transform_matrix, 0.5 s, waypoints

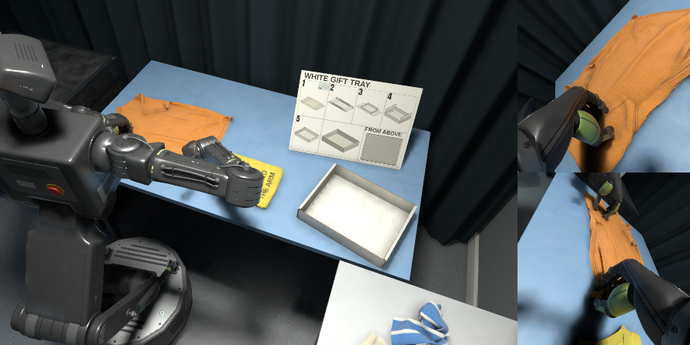R 291 -286 821, 12 -3 -99, 59 80 5, 25, tips 15 27 124, 21 67 126, 4 67 125, -12 68 121, -27 69 109. L 368 22 819, 6 -2 -100, -93 38 -6, 27, tips 15 -26 124, 21 -67 125, 4 -68 125, -13 -69 122, -27 -71 109. Base. Camera -549 -674 1892, 62 11 -78, 20 -98 1
right matrix: -0.795 0.594 0.119 0.291 0.595 0.803 -0.031 -0.286 -0.114 0.046 -0.992 0.821; gripper: 0.025; thumb: 0.015 0.027 0.124; index: 0.021 0.067 0.126; middle: 0.004 0.067 0.125; ring: -0.012 0.068 0.121; little: -0.027 0.069 0.109
left matrix: -0.376 -0.925 0.055 0.368 -0.927 0.375 -0.017 0.022 -0.005 -0.058 -0.998 0.819; gripper: 0.027; thumb: 0.015 -0.026 0.124; index: 0.021 -0.067 0.125; middle: 0.004 -0.068 0.125; ring: -0.013 -0.069 0.122; little: -0.027 -0.071 0.109
base: 0.000 0.000 0.000

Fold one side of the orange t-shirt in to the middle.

right matrix: -0.795 0.595 0.119 0.291 0.596 0.803 -0.031 -0.286 -0.114 0.046 -0.992 0.817; thumb: 0.015 0.027 0.125; index: 0.021 0.067 0.125; ring: -0.012 0.067 0.122; little: -0.027 0.070 0.109
left matrix: -0.375 -0.925 0.055 0.367 -0.927 0.375 -0.016 0.021 -0.006 -0.057 -0.998 0.815; thumb: 0.015 -0.026 0.125
